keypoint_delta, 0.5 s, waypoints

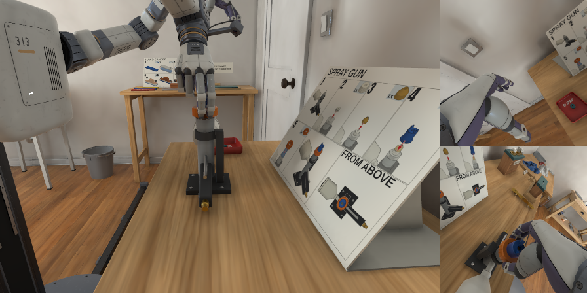R -35 93 546, 0 100 0, 13 0 -99, 46, tips 15 16 124, 24 77 125, 6 77 125, -10 43 56, -22 42 51. L 0 -103 926, 0 100 0, -100 0 -4, 96, tips 15 12 123, 21 -106 124, 4 -106 125, -13 -107 122, -28 -104 102. Camera 276, 0 31 95, 100 1 0

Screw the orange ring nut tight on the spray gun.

R501500500498500513502500486t500491500i500508500m500508500r500499502l500499501 L500500500
